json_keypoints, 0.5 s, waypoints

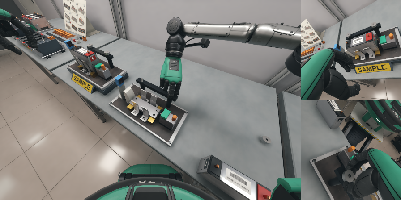R 424 -88 119, -2 3 -100, -99 10 2, 22, tips 14 27 124, 24 64 125, 6 64 125, -9 40 61, -21 40 55. L 494 437 274, 0 0 -100, -98 17 0, 36, tips 15 -21 124, 24 -72 125, 7 -72 126, -10 -40 66, -22 -39 59. Base. Head 0 45. Camera 136 0 435, 61 0 -79, 0 -100 0
{"right": {"points": [426.8, -92.3, 238.8, 445.1, -90.4, 118.4, 403.6, -86.3, 119.4], "thumb": [14.2, 27.5, 124.1], "index": [24.2, 64.3, 125.1], "middle": [6.4, 64.1, 124.7], "ring": [-9.4, 39.9, 61.3], "little": [-20.6, 39.7, 55.4]}, "left": {"points": [494.8, 436.8, 393.8, 466.5, 441.9, 274.0, 522.0, 432.2, 273.7], "thumb": [15.4, -21.0, 124.0], "index": [23.9, -72.2, 125.2], "middle": [6.7, -72.4, 125.5], "ring": [-9.8, -40.1, 66.0], "little": [-21.5, -39.4, 59.2]}, "base": [0.0, 0.0, 0.000], "head": [0.001, 0.780]}

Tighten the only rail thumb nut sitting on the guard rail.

{"right": {"points": [421.6, -92.7, 238.3, 428.7, -100.4, 118.0, 417.2, -76.3, 118.8], "thumb": [16.8, 43.5, 119.9], "index": [22.8, 56.2, 123.0], "middle": [6.1, 56.6, 121.9], "ring": [-10.4, 41.0, 57.6], "little": [-21.1, 40.2, 52.1]}, "left": {"points": [494.2, 436.5, 394.2, 465.8, 441.8, 274.3, 521.6, 432.0, 274.0], "thumb": [15.5, -20.6, 124.1], "index": [23.9, -71.7, 125.2], "middle": [6.6, -72.9, 125.5], "ring": [-9.8, -40.2, 65.8], "little": [-20.9, -39.4, 58.6]}, "base": [-0.2, -0.1, 0.000]}
